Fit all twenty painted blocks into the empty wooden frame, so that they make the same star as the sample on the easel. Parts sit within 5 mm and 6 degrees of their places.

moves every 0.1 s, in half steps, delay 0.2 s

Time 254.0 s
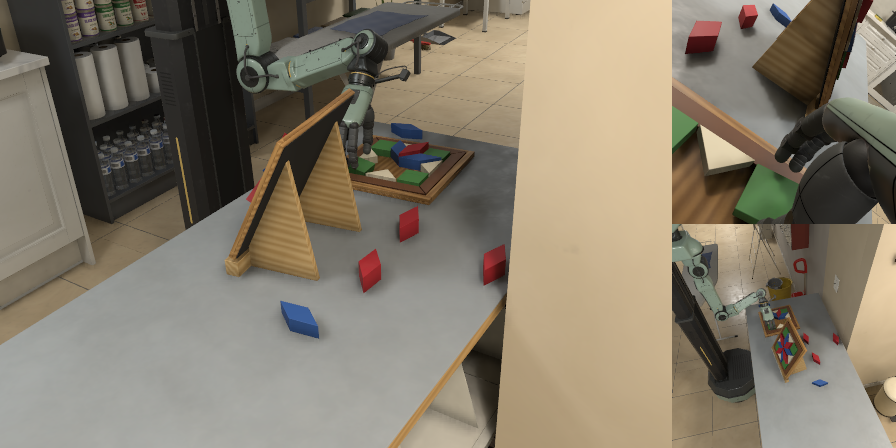C529 R507675644502600500449502414063t519515649i531597650m508598650r486549579e443639711

R500510500
hold
hold
Rt500501500i500499500m500499500
Rt500504500i500496500m500496500
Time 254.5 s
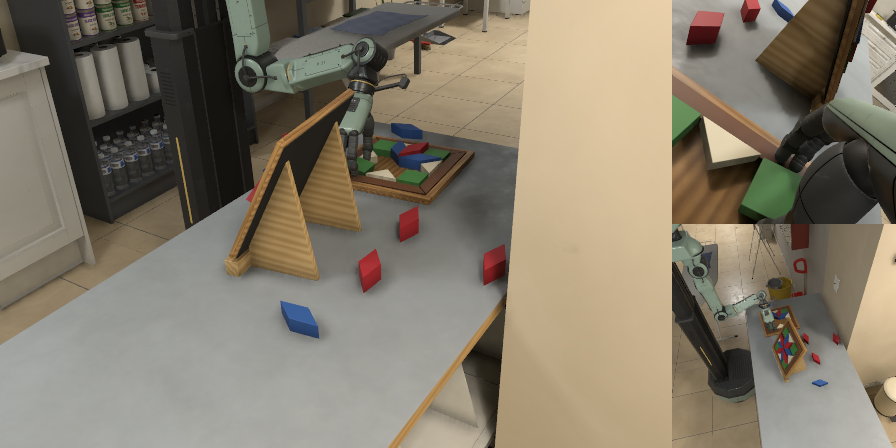C529 R507679644502600500449501414063t519515649i531597650m508597650r486549579e443639711

Rt500505500i500495500m500495500
Rt500505500i500495500
Rt500499500i500494500m500495500
Rt500499500i500499500m500495500
hold
Ri500499500m500501500
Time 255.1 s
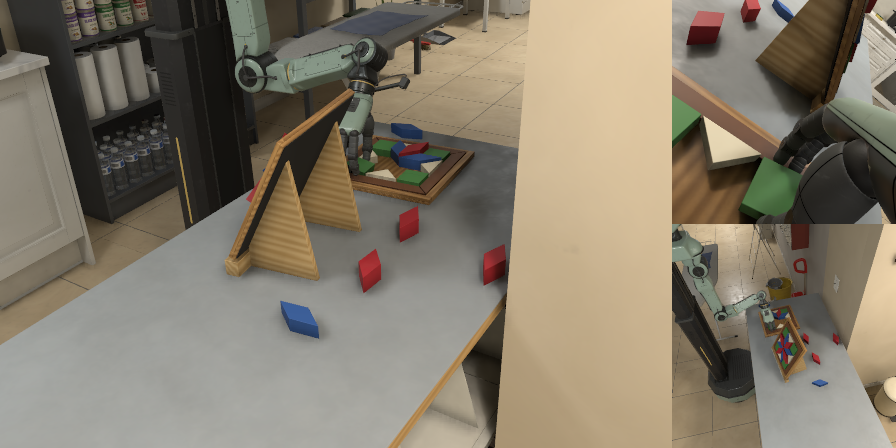C529 R507679644502600500449501414056t519517649i531591650m508592650r486549579e443639711

Rt500505500i500496500m500499500
Rt500509499i499494499m500497499r500500497
Rt501512499i499494499m500495499
R500484500r500500496
R500460500t501511499i500493499m500494499r500500497
R499450502493498489500m500495499r500500497
R496456502485498477500r500500497
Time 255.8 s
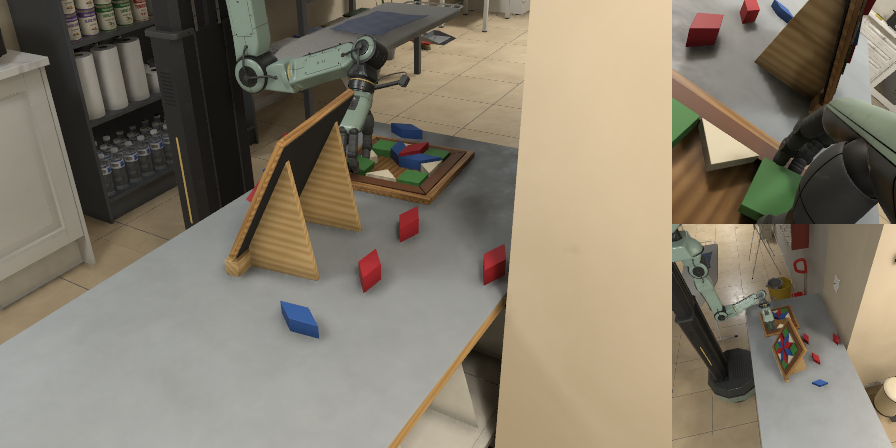C529 R507677644503600500449502414053t519518649i531590650m508591649r486549576e443639711

R493486505484498476500r500501497
R496522505488498480500
R499530502492498488500i499494499r500501497
R500514500497500495500
Rr500501497
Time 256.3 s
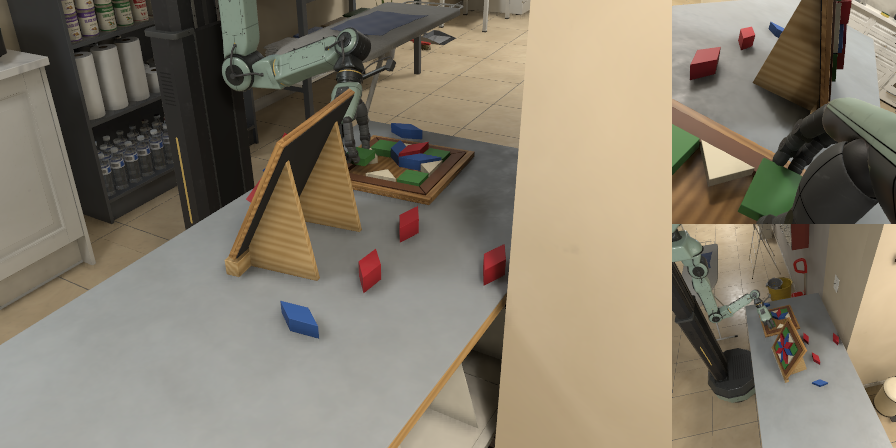C529 R507673645520598490451501413053t519518649i531590650m508590649r486550571e433639716

hold
hold
R498504499
R498510499499502502500
R498514499
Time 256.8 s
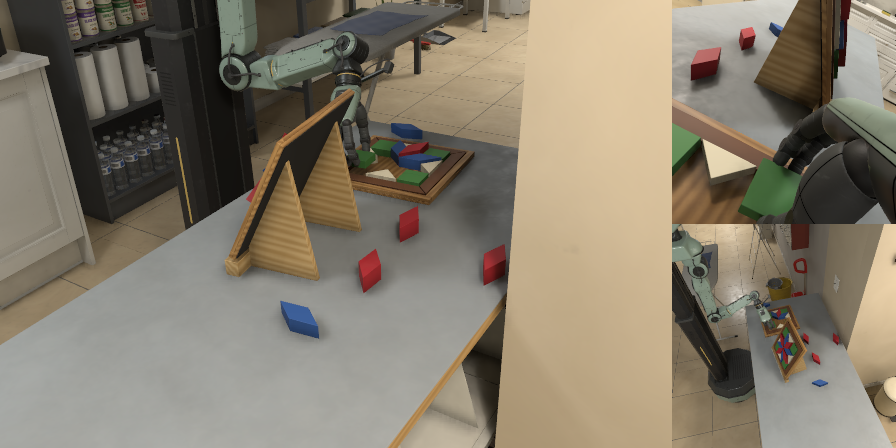C529 R507674645521597489451501413053t519518649i531590650m508590649r486551568e431639717

R500514500500502500500
R500514500
R500514500
R500510500
R498504499500502500500
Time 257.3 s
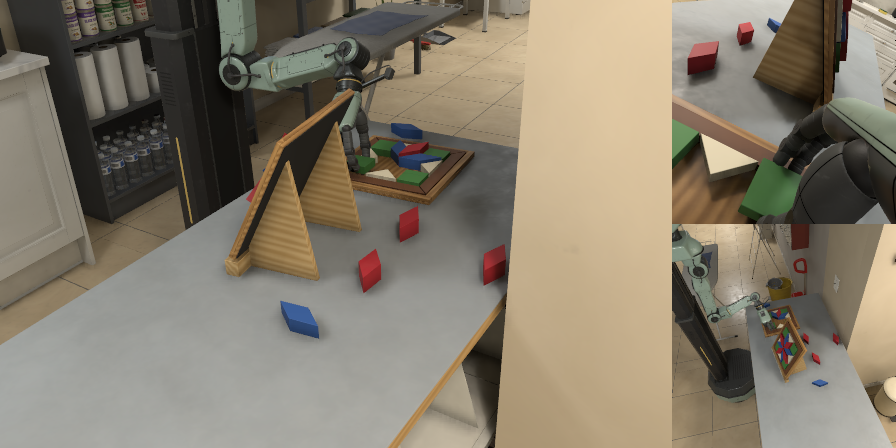C529 R507678644520597488450500413053t519518649i531590650m508590649r486551568e431639717

hold
R497500500
hold
hold
Rt501510499r500501499
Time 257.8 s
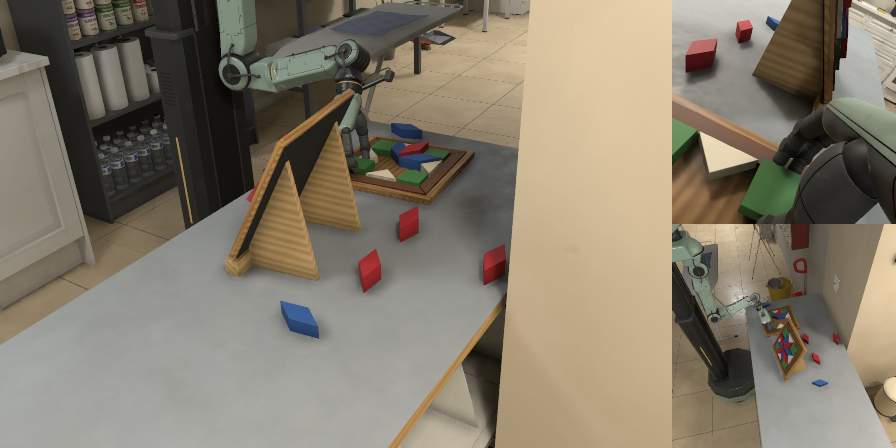C529 R506679644520597488449500414053t519518649i531590650m508590649r486551568e431639717

Rt500505500i500498500m500498500
Rt500499500i500501500m500501500r500499500
Rr500499501
Ri500501500m500501500
Rt500499500i500501500m500501500
Rt500498500i500502500m500503500
Rt500494500i500506500m500508500r500500502
Rt500496500i500507500m500509500r500498506
Rt500499500m500508500r500499506
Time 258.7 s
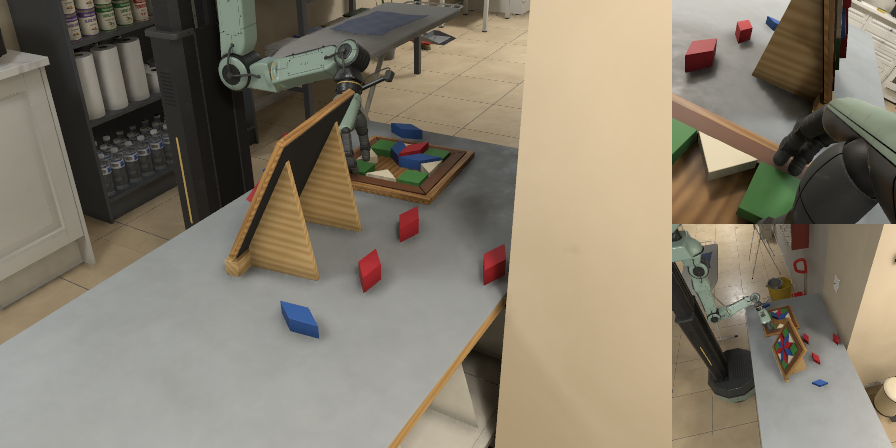C529 R506679644520597488449500414058t519515649i531592650m508592649r486551568e431639717

Rr500499507
Rm499503501r500499506
Rt500501500m499501501
hold
Rr500500501
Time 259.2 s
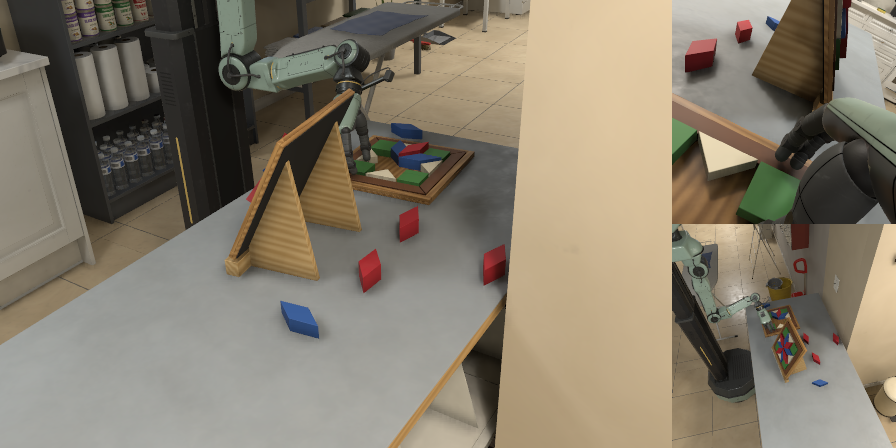C529 R506679644520597488449500414069t519513649i531599650m508602650r486548578e431639717

Ri500499500m500501500
R507488501500494500500t500504500i500496500m500496500
R519470503502486501500i500495500m500495500
R540470508502468501500t500504500
R564480515502448504500t500503500m500495500
R574488524500436506500i499498500m500499500
R577492533500432506500t500499500i500499500
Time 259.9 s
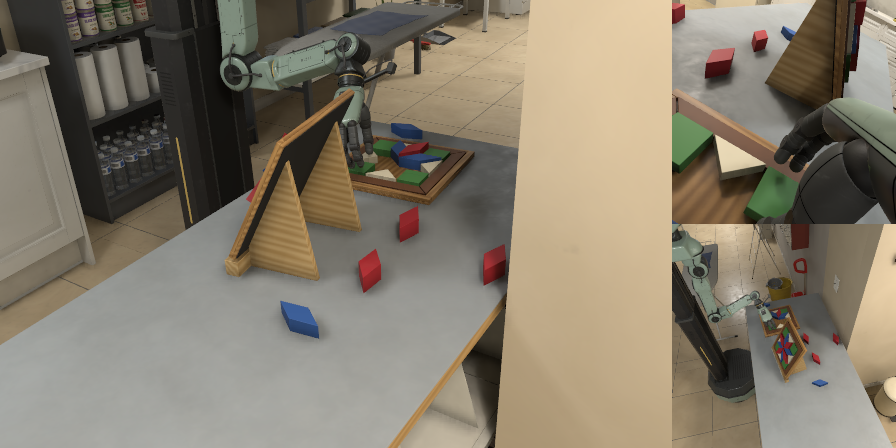C529 R511674645521597491461500408060t519516649i531594650m508598650r486548579e432639717

R572496542500430506500t500499500m500499500
R568496550500430506500t500504500i500498500m500497500
R564496554499430504500t500502500i500501500m500498500
R557496559497428503500t500501500
R548498564497428503500i500501500
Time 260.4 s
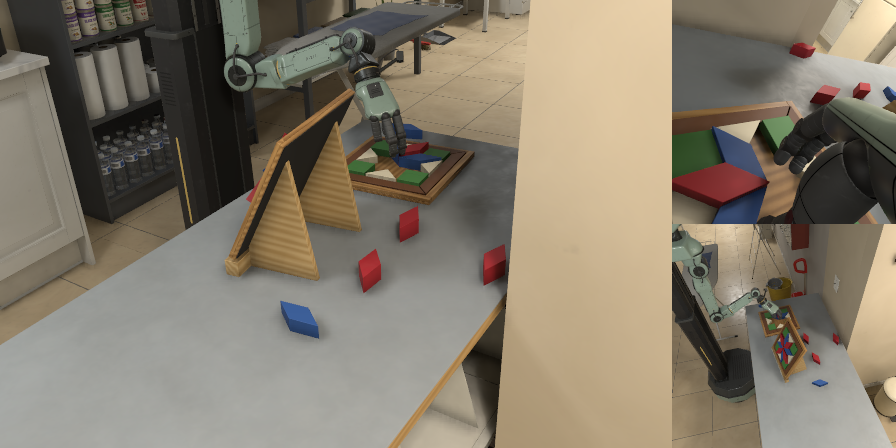C529 R531672656515599504524500403057t519518649i531593650m508595650r486548579e435639715

R541500566499430502500
R534502571497430503500
R527502573497430503500
R519502574496430502500
R512502573496430502500
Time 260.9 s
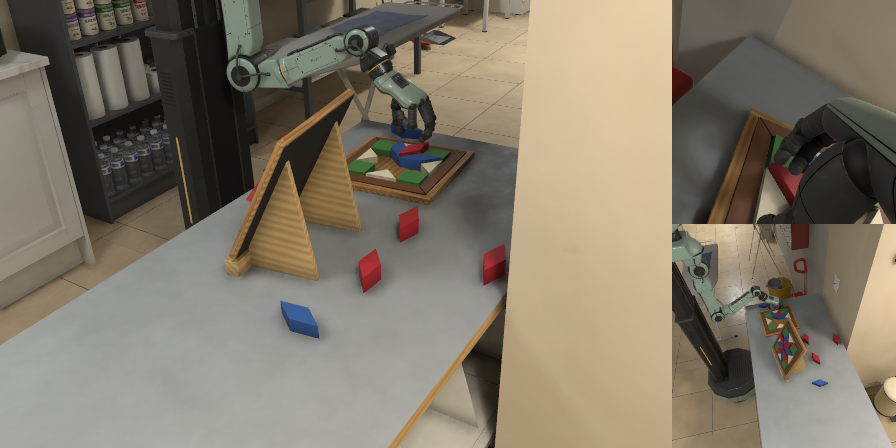C529 R543672673506600507579500439056t519519649i531593650m508594650r486548579e437639714

R504502572497430500500
R497504571497430500500
R490506568496430499500
R484508562496434499500
R483512551498444499500
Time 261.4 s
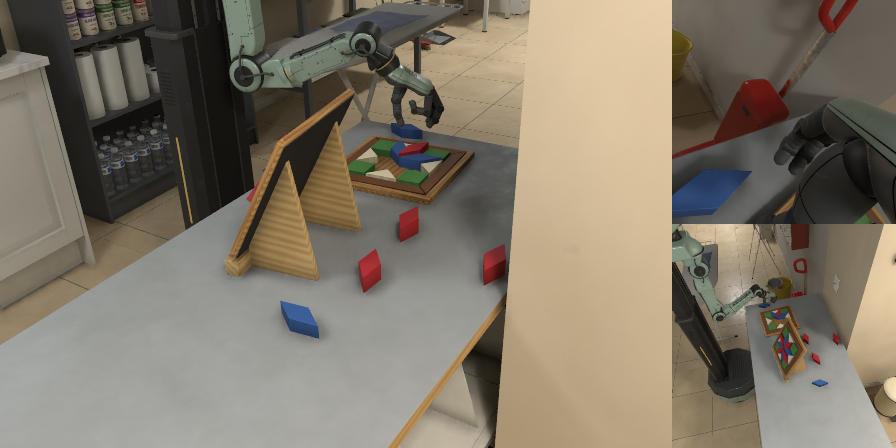C529 R546672693500600503600500502056t519519649i531593650m508594650r486548579e438639713

R485516540500456500500
R489512522500474500500
hold
R497502500502498501500
hold
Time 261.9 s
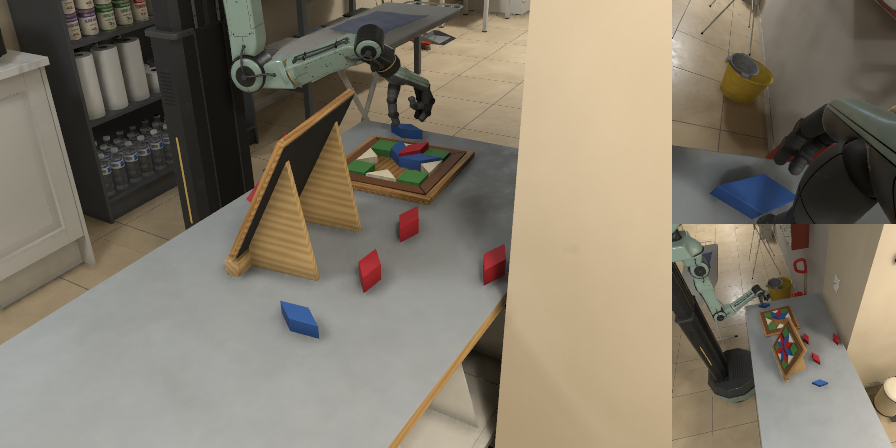C529 R543675705500600500588500547056t519519649i531593650m508594650r486548579e439639713

R500502500
R502514501
R502530501
R500530500
R500518500
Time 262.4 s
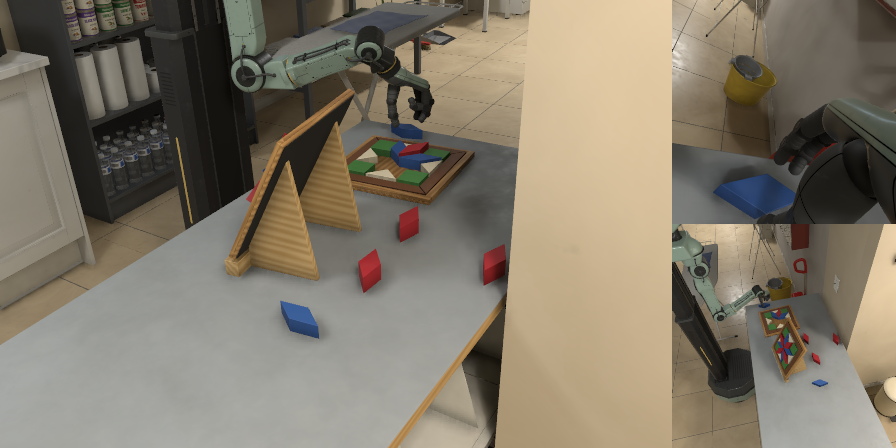C529 R542676705500600500588500548056t519519649i531593650m508594650r486548579e439639713

R500508500
hold
hold
Rt500501500i500499500m500499500
Rt500505500i500495500m500496500
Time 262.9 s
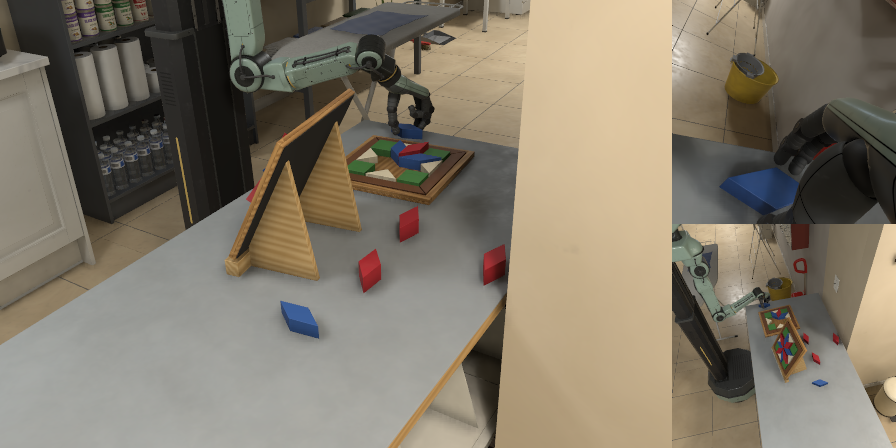C529 R543681705500600500588500548056t519519649i531593650m508594650r486548579e438639713

Rm500495500
Rt500505500i500494500m500495500
Rt500505500i500494500m500495500
Rt500505500i500494500m500495500
Rt500505500i500494500m500495500
Rt500501500i500499500m500495500
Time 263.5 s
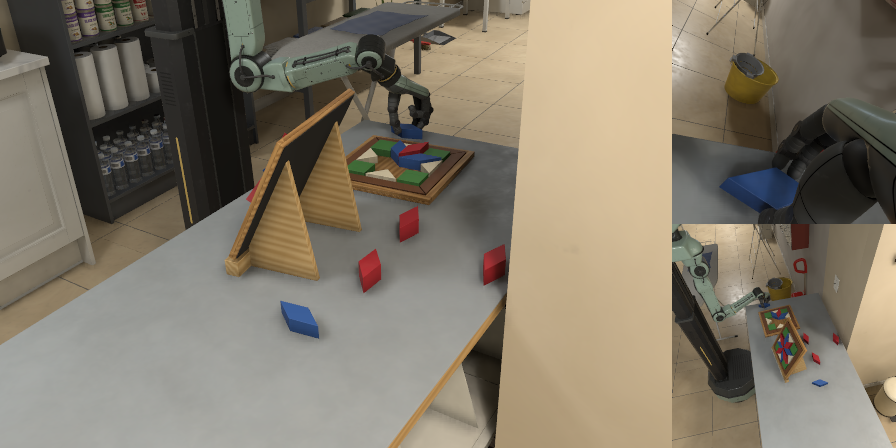C529 R543681705500600500588500548042t519525649i531585650m508587650r486548579e438639713

Rm500495500
Rt500504499i499497499m500499499
Rt501509498i499495499m500499499r500501498
Rt501513497i499493498m500497498r500500496
R500498500i500493499
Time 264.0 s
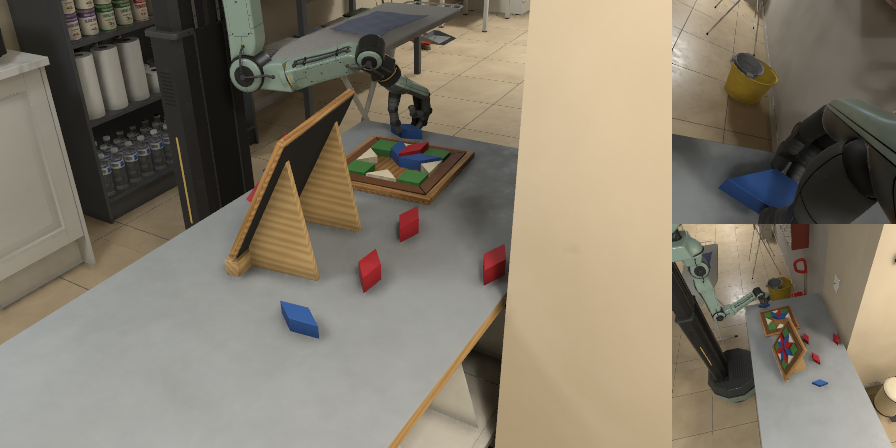C529 R543681705500600500588500548038t519526649i531583650m508583650r486548579e438639713

R498482496500502500500m500495499r500500497
R498458490500504500500r500500497
R494446464500514500500r500500497
R487450429500530500500r500501497
R483460402500540500500r500501497
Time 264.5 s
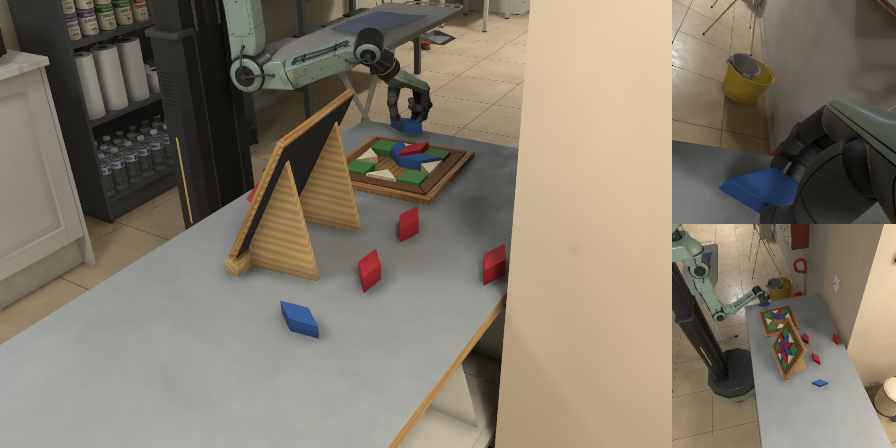C529 R542675703500600500589500545036t519528648i531583650m508583650r486549574e439639713

R481470389500546500500
R481480384499548502500t501511498r500501497
R480486381499550502500
R480492381499550502500
R480496381499550502500r500501498
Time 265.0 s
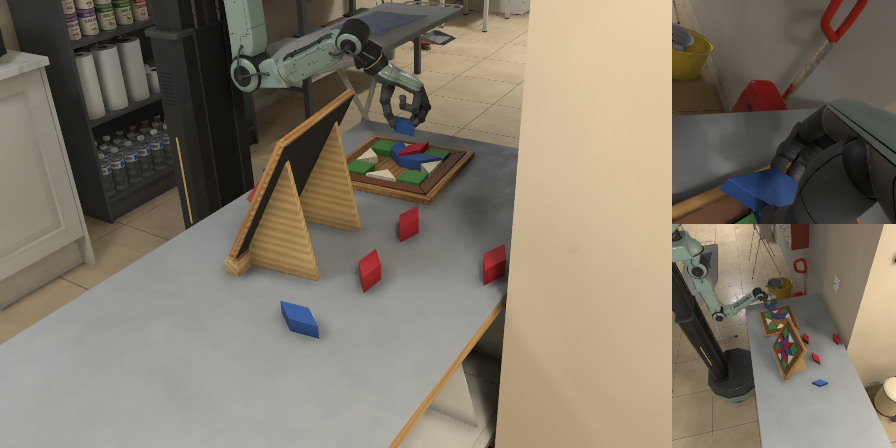C529 R537666675501600501600499506036t519528648i531582650m508583650r486550570e440639713

R481502384499548502500
R481504389497546500500
R484510408496538502500
R487516432497528503500
R494514461497518500500
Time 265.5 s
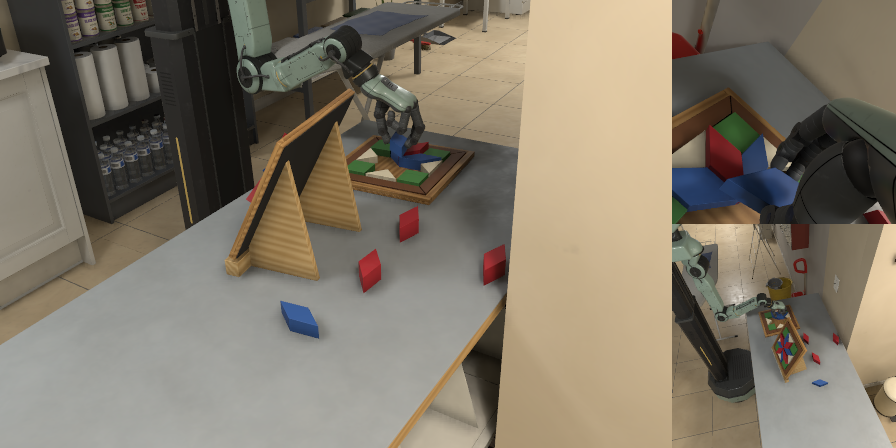C529 R531666644501600502592500462036t519528648i531582650m508583650r486551567e444639708

R499506486
hold
hold
R499506502
R499512502500502497500
